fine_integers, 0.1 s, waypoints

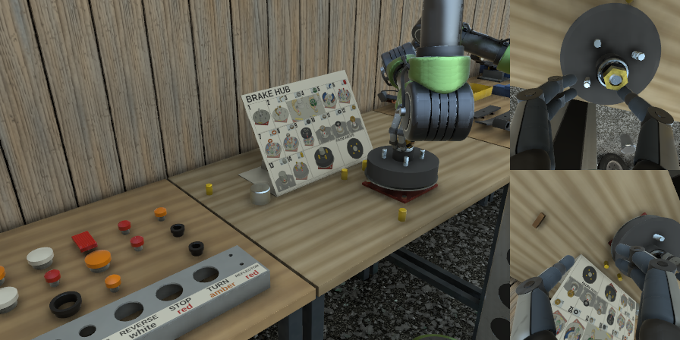R 377 -180 203, 0 0 -100, -80 60 0, 59, tips 0 -39 145, 12 38 146, -12 37 146. L 274 -16 152, 0 0 -100, 19 -98 0, 58, tips 0 41 146, 12 -34 147, -12 -34 147. Base. Camera -415 961 618, 74 -52 -43, -59 -81 -5
37712,-17961,20305,-13965,28132,68,5948,0,-3914,14526,1152,3757,14649,-1151,3733,14616,27403,-1594,15170,31249,2973,-44,5797,0,4095,14606,1151,-3423,14672,-1152,-3401,14669,0,0,0

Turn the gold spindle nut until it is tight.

37786,-17988,20268,-14043,28081,66,5972,0,-3888,14524,1151,3790,14652,-1152,3767,14620,27301,292,15084,31428,2988,114,5367,0,3619,14593,1151,-3538,14657,-1152,-3411,14662,43,34,6
